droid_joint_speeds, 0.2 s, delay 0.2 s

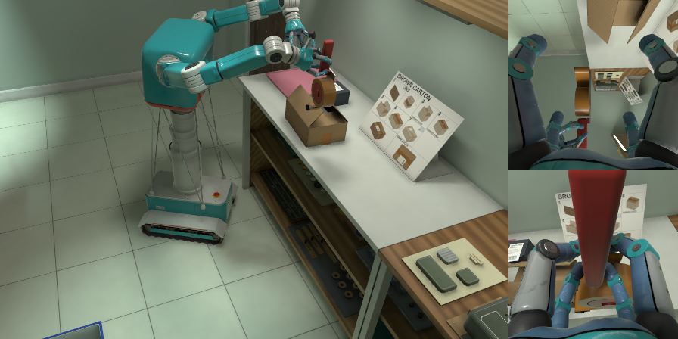R joints 101 77 -70 62 -57 48 -63, 678 -398 436, 82 44 -37, 6 -70 -71, 27, tips 0 -18 123, 21 0 123, 0 22 123, -19 0 122. L joints 114 18 -57 48 98 -73 -49, 571 -119 359, 30 -57 -77, 37 81 -46, 118, tips 0 66 123, 66 0 123, 0 -65 123, -66 0 123. Torso joints 353. Base. Camera 645 -1903 1112, -11 78 -61, 99 15 2

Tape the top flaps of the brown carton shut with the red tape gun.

[0.01, 0.04, 0.00, 0.04, 0.00, 0.00, 0.02, 0.91, 0.000, 0.000, 0.000, 0.000, 0.000, 0.000, 0.000, 0.000, 0.000, 0.000, 0.000, 0.000, 0.00, 0.01, 0.00, 0.04, -0.01, 0.00, 0.03, 0.07, 0.000, 0.000, 0.000, 0.000, 0.000, 0.000, 0.000, 0.000, 0.000, 0.000, 0.000, 0.000, 0.000, 0.051, -0.005, 0.08]
